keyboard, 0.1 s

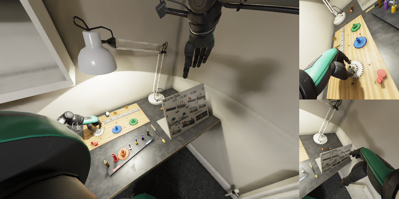R 147 148 369, 0 100 0, 47 0 88, 96, tips 15 -12 123, 21 106 124, 4 106 125, -13 107 122, -28 104 102. L -396 615 437, 0 100 -1, -69 -1 -73, 11, tips 15 -29 125, 15 -66 126, 6 -43 74, -10 -40 66, -22 -39 59. Base. Camera 671, -1 62 78, 100 2 0

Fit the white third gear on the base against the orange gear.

L> a1 w1 x7 thumb 0 -2 0 index 0 3 0
